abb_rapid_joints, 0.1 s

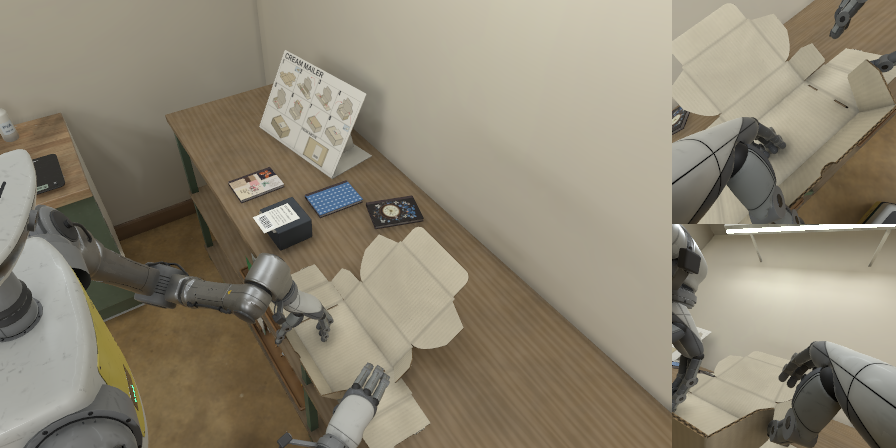R joints -13 21 -26 115 -29 -3 57, 521 -135 93, 66 50 -56, 62 6 79, 55, tips 13 15 134, 25 86 135, 6 87 135, -11 86 131. L joints 21 20 -44 123 18 -102 50, 480 66 34, -28 -3 -96, -95 19 27, 96, tips 10 5 133, 25 -107 135, 7 -108 135, -11 -107 132. Torso joints 812. Base. Camera 215 -528 1056, 37 61 -70, 85 -53 -1
T_ROB_R: MoveAbsJ [-12.6,21.0,-26.2,115.0,-28.6,-3.5,57.3], vmax, fine, tool0;
T_ROB_R: g_MoveTo 55.2;
T_ROB_R: Set_thumb [12.8,15.1,133.6];
T_ROB_R: Set_index [24.7,86.5,135.3];
T_ROB_R: Set_middle [6.5,86.6,135.2];
T_ROB_R: Set_ring [-11.2,86.5,131.4];
T_ROB_L: MoveAbsJ [21.2,19.8,-44.3,122.7,18.0,-102.3,50.0], vmax, fine, tool0;
T_ROB_L: g_MoveTo 96.0;
T_ROB_L: Set_thumb [9.6,4.7,133.4];
T_ROB_L: Set_index [25.2,-106.8,135.4];
T_ROB_L: Set_middle [6.8,-108.2,134.8];
T_ROB_L: Set_ring [-11.3,-106.8,131.6];
Set_torso [811.7];
Set_base [0.0,0.0,0.0];

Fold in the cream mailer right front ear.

T_ROB_R: MoveAbsJ [-16.3,20.2,-22.2,118.4,-30.6,-7.4,55.9], vmax, fine, tool0;
T_ROB_R: g_MoveTo 60.1;
T_ROB_R: Set_thumb [12.3,12.2,134.1];
T_ROB_R: Set_index [24.7,89.4,135.3];
T_ROB_R: Set_middle [6.5,89.5,135.2];
T_ROB_R: Set_ring [-11.2,89.9,131.4];
T_ROB_L: MoveAbsJ [21.2,19.5,-43.8,121.4,20.3,-102.2,49.4], vmax, fine, tool0;
T_ROB_L: g_MoveTo 100.1;
T_ROB_L: Set_thumb [9.2,5.2,133.3];
T_ROB_L: Set_index [25.4,-107.4,135.4];
T_ROB_L: Set_middle [10.7,-115.6,135.6];
T_ROB_L: Set_ring [-11.2,-106.6,131.3];
Set_base [0.0,0.2,0.0];
